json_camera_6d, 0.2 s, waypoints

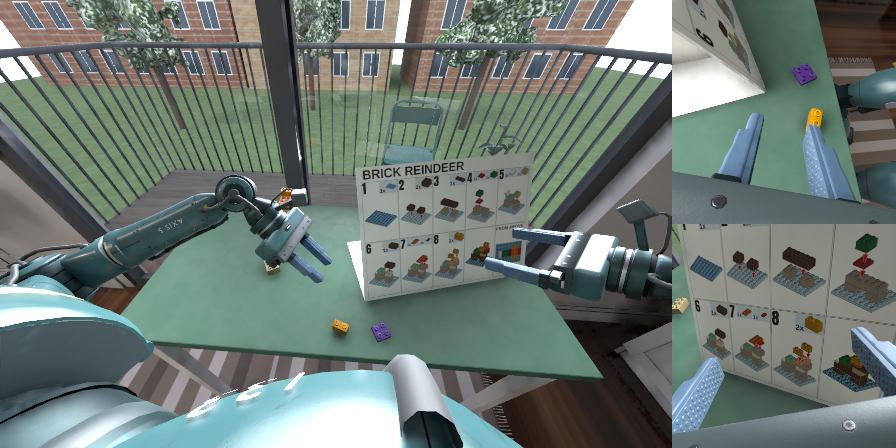R 316 45 412, -58 -15 80, 77 -42 48, 110. L -31 88 450, 68 68 28, -34 63 -70, 35. Base. Camera 483, 0 -75 -67
{"right": {"position": [0.316, 0.045, 0.412], "rotation": [-0.269, -0.894, -0.359, 0.772, -0.423, 0.475], "gripper": 0.110}, "left": {"position": [-0.031, 0.088, 0.450], "rotation": [0.652, -0.378, -0.657, -0.342, 0.627, -0.700], "gripper": 0.035}, "base": [0.000, 0.000, 0.000]}

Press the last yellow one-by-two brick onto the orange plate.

{"right": {"position": [0.317, 0.044, 0.412], "rotation": [-0.270, -0.895, -0.356, 0.773, -0.422, 0.474], "gripper": 0.110}, "left": {"position": [-0.001, 0.158, 0.432], "rotation": [0.596, -0.406, -0.693, -0.383, 0.614, -0.690], "gripper": 0.035}, "base": [0.000, 0.000, 0.000]}
